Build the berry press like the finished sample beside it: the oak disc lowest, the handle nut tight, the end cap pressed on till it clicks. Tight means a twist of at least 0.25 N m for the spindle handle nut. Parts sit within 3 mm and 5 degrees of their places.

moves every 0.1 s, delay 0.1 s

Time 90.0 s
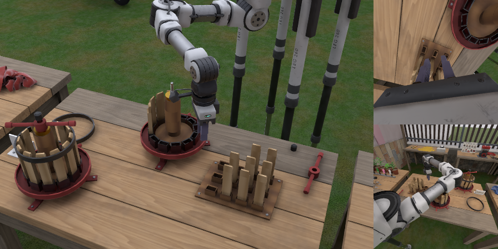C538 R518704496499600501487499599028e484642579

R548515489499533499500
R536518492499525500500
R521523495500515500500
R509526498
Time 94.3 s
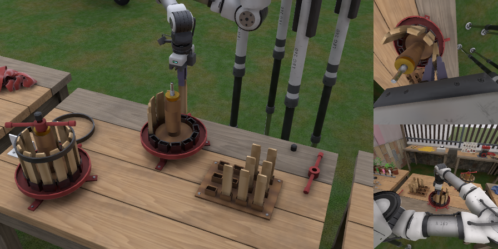C538 R499698561500600501538499592008e479637649

hold
hold
R500500499
hold
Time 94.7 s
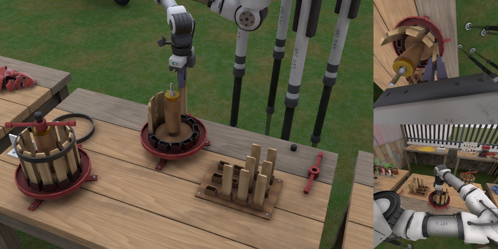C538 R499699561500600501538499592008e479638649

hold
hold
R499504500500501500500
R499507500
R499510500
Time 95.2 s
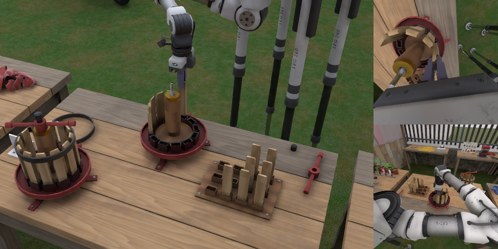C538 R498700561500600501539499592008e479638649

R499511499
R500515500
R500517500
R500517500
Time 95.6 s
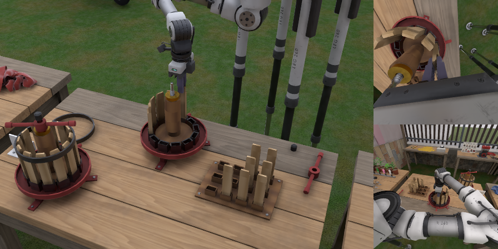C538 R498706561500600501539499592008e479640648

R500514500
R500508500
hold
hold
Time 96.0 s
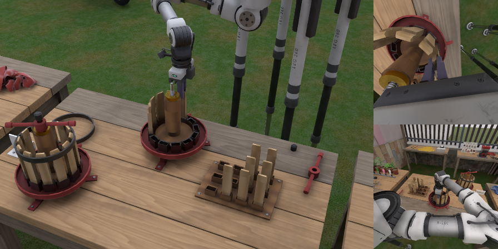C538 R498711561500600501539499592008e478643648

hold
R500500500500500500520
hold
hold
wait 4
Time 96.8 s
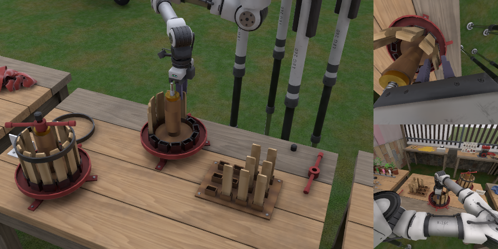C538 R498711561500600501539499592028e478643648

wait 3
R500492500
R501484499
R508476491e499491489
R518474481
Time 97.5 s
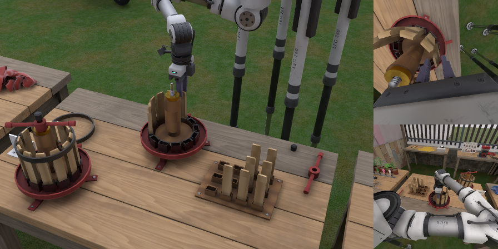C538 R498706560500600501539499592028e478641648

R531481468
R539492459
R544500453
R543502451e498497431
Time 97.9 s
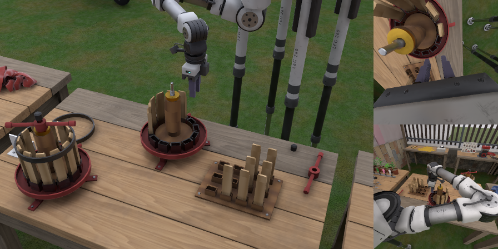C538 R511700547500600501539499592028e476636632

R539502448e503501430
R534503446
R528505442
R522507440
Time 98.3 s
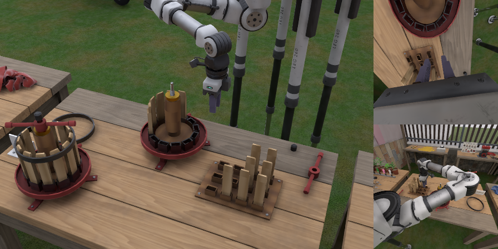C538 R527701525500600502539499592028e477635603

R515509438
R508510437
R504511436
R501512437
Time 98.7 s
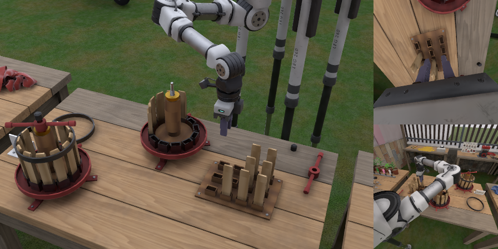C538 R533705500500600502539498592028e486638579

R500516444
R500521454
R499525472
R498527488
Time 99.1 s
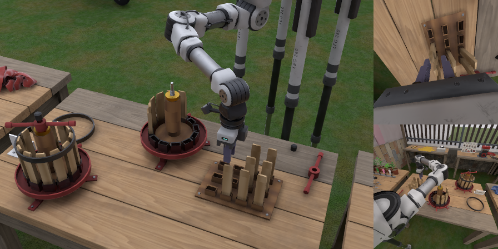C538 R534712478500600502539498592028e497644561

R497524498
R498519499
R499511500
hold
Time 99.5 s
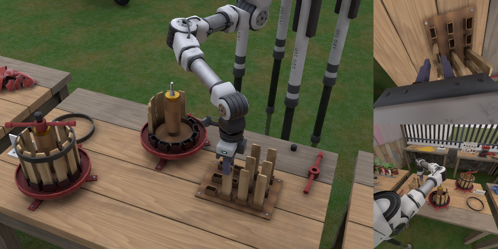C538 R534721477500600501539499592028e498649558

hold
hold
hold
R500500500500500500472
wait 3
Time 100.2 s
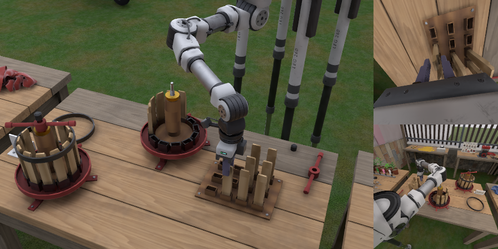C538 R534721477500600501539499592028e498650558

hold
hold
R500498500
R500492500
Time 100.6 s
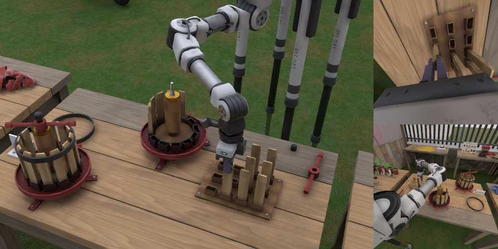C538 R534721477500600501539499592008e498650558

R500484500
R500476500
R499470501500499500500e499490503
R496464503500496500500e497488506
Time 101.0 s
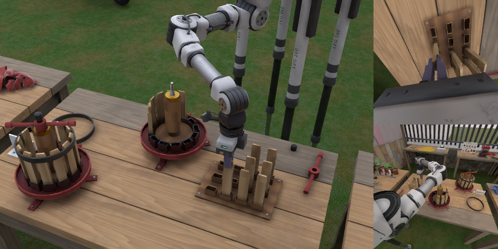C538 R534714477500600501539499592008e498647559

R491465508500490500500e494485510
R482475517500476500500
R472487526500464500500
R465494532501456500500
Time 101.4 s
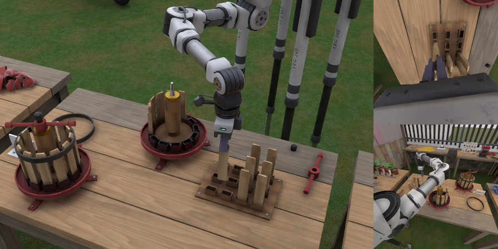C538 R528702481500600500516500599008e495642563

R463495534501454500500
R463495534500453500500
R464494534500453500500
R463495534500453500500
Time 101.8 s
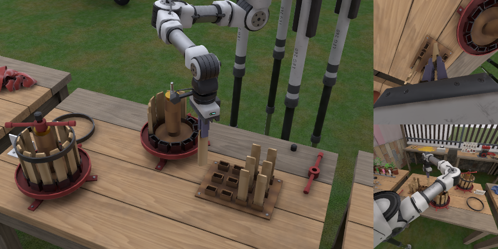C538 R513700495500600500453500588008e485642578

R463495533500452500500
R463495533500452500500
R464494533501453500500
R464494534501453500500
